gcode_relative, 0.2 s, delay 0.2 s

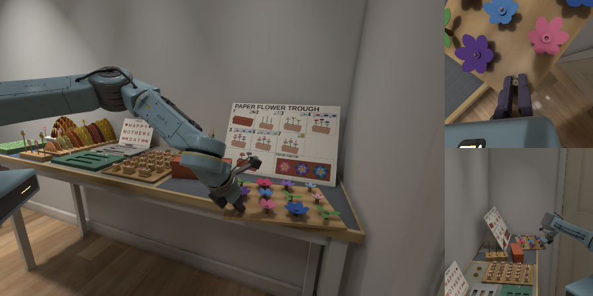R 739 -137 803, 54 17 -82, 31 -95 0, 9. Camera 538 -556 1084, 33 91 -26, 94 -34 2

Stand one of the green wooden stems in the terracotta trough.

G91 G1 X-23.3 Y7.8 Z-0.6 A0.0 B0.0 C-1.0 S0.0
